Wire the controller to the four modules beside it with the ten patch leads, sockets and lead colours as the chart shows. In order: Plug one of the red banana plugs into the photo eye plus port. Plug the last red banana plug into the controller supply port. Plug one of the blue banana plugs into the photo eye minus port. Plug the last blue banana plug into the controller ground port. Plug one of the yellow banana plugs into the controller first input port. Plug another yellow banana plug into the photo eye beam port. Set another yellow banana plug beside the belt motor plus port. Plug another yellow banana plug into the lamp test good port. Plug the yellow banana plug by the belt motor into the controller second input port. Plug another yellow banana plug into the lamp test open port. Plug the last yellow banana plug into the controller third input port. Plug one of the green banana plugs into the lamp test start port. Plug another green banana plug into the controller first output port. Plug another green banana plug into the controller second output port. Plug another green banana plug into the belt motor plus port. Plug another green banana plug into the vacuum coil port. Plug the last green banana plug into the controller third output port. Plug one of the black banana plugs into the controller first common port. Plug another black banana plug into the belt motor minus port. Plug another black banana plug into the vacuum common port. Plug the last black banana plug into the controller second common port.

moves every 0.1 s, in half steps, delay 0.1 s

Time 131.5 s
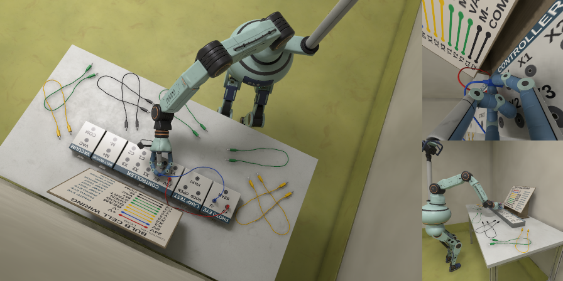C572 R483860324498532405515594531017t500528602i513499642m492503641e530772410

hold
hold
hold
R499496501
R499490501
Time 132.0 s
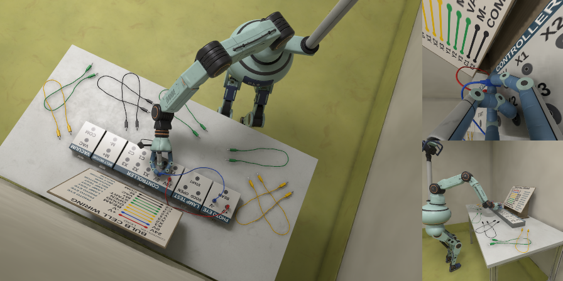C572 R483861325498532405515594531017t500528602i513498641m492503641e530772410

R501492499
R504498496
R504504496
R501510499
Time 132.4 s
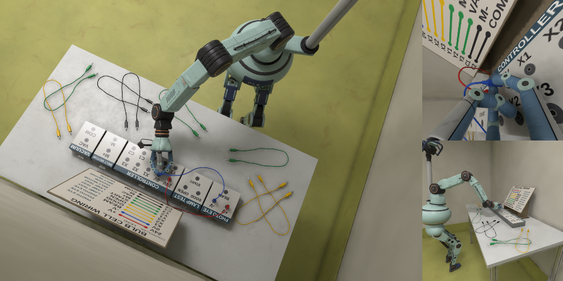C572 R483860325498532405515594531018t500528602i513500642m493506642e530771410

R500514500
R500516500
R501516501
R501512501
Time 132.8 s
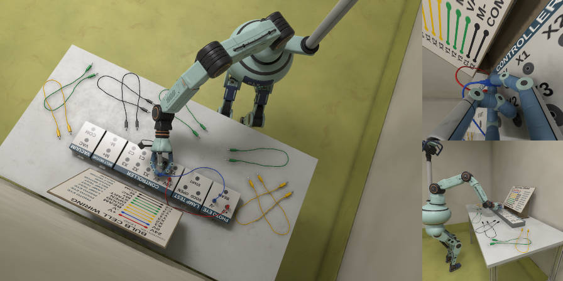C572 R483861325498532405515594531017t500528602i512497641m493503641e530773410

R501512501
hold
R501510501t500499497
Rt500498498
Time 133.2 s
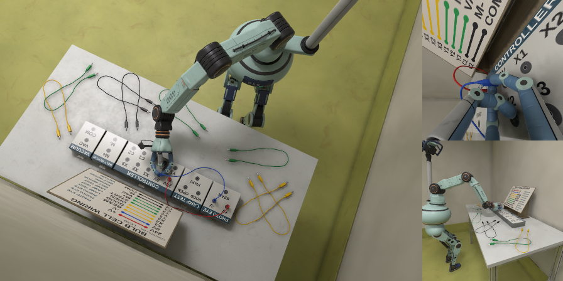C572 R483862325498532405515594531016t500528602i513496641m493503641e530773410

Rt500498499
Rt500499498
R500504500t500501500
R500490500t500502502
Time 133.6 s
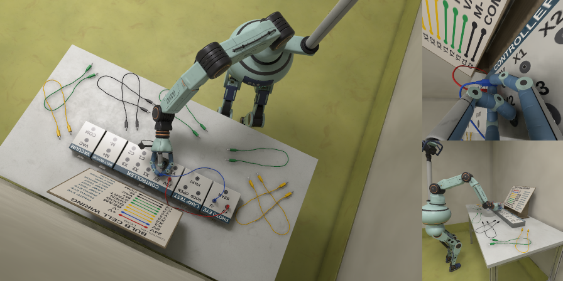C572 R483863325498532405515594531015t500526599i513496641m493503641e530773410

R500472503
R505460524
R509464548
R509480559
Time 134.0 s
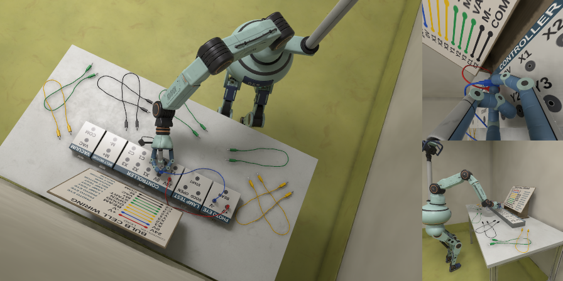C572 R484857328498532405515594531017t500528602i513499642m494506641e531768411

R511494558
R506500537
R503500511499498499500
hold
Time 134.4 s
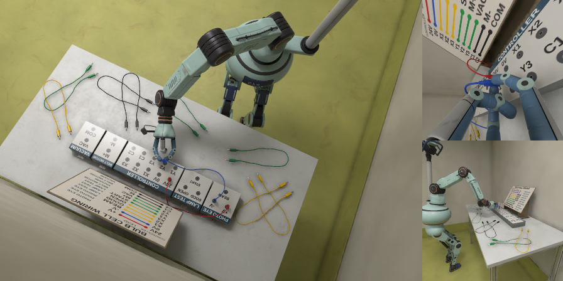C572 R486855338498532405515594531017t500528602i513499642m494506641e530762416

hold
R491504477500504489500
R485506455498508479500
R482510446497508475500
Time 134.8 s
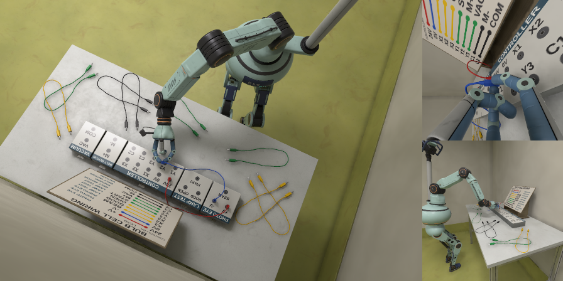C572 R485856335499531405521593530017t500528602i513499642m494506641e530764415

R485510449497508475500
R488512463498508479500
R493514476500506486500
R496508487498504493500
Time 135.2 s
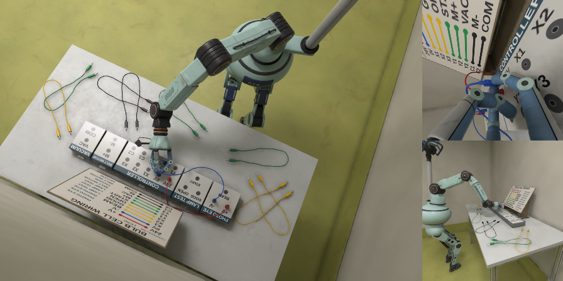C572 R482858325499530405538588527017t500528602i513499642m494506641e530771411

hold
hold
hold
R503506500
R504512499
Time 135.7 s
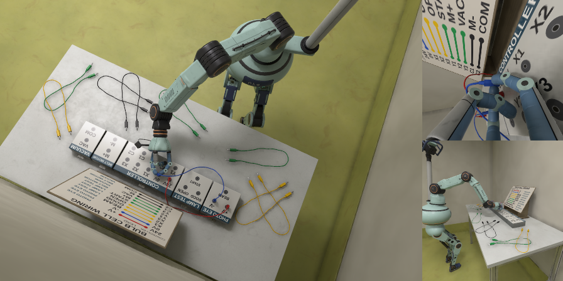C572 R481859324499529404541588526017t500528602i513499642m494506641e529772410

R503514497
R501514499
R501514501
R501514504t500500498
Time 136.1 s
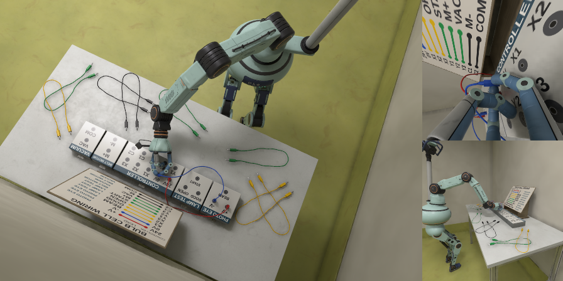C572 R482860324498529404540588526017t500528602i513498641m494506641e529774410

R501514504m507497496
R503516506m506497497
Rt500500501i493508499
R501512504i495509500m505497497
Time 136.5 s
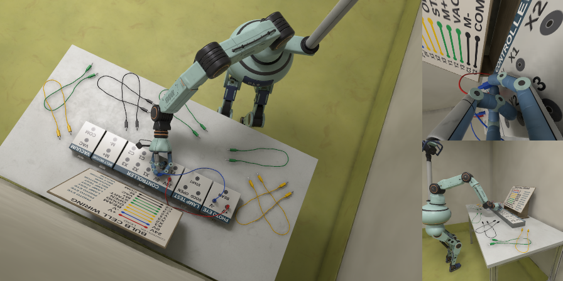C572 R482861325498530405539588527017t500528600i510493640m495507641e529774410

Rt500500502i497510501
hold
R501508504
R501492504
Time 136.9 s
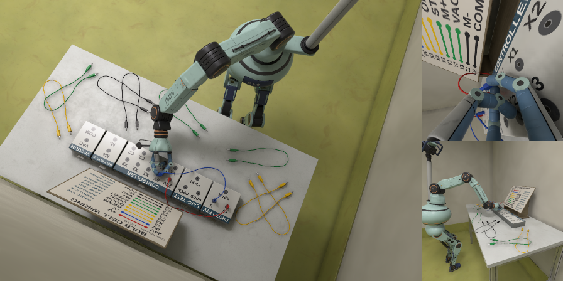C572 R482862325499530405539588527017t500528602i509492639m495508641e529774410

R502474507
R505462524t500500498
R510466544i493504498
R513482555t500500499i492502497m504495497
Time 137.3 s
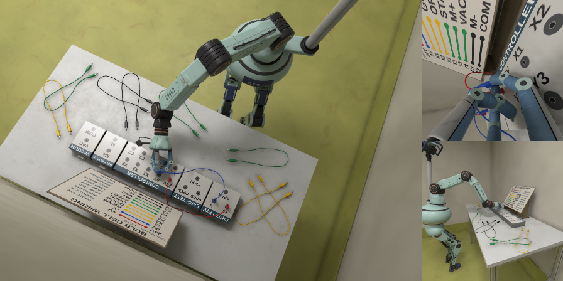C572 R483857327498530405540588527018t500528601i512497641m496509641e530769412

R512496551t500500501m504496497
R506502531i492502496
Rt500500502i492502496m505496497
hold
